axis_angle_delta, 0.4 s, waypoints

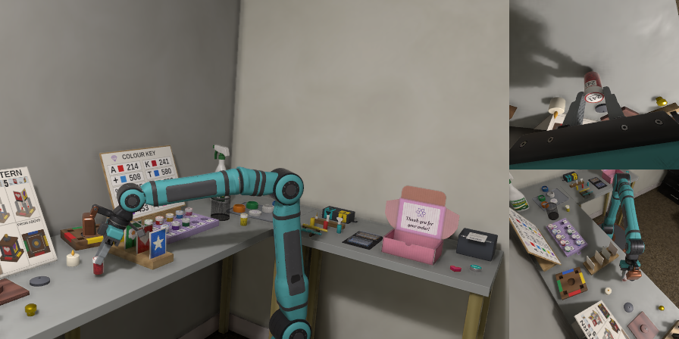R 305 684 1004, 15 41 -90, -94 34 0, 33. Camera -1062 1256 1609, 73 -65 -19, -66 -75 7

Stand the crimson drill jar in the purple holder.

position: 6.3 -10.8 11.4; rotation: 0.04 -0.02 -1.00 12.4; gripper: 2.8
